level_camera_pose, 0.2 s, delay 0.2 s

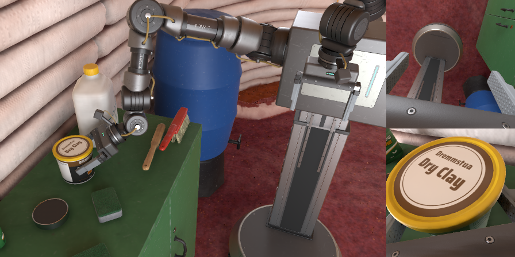R -331 705 803, -83 44 -34, -38 1 93, 110. L 315 438 694, 0 100 0, -94 0 35, 110. Camera 768, 2 59 81, 100 -3 0
R417676451417544466462501593110 L579609424500600500406500535110

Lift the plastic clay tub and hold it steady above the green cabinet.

R418679451418546466462500593110
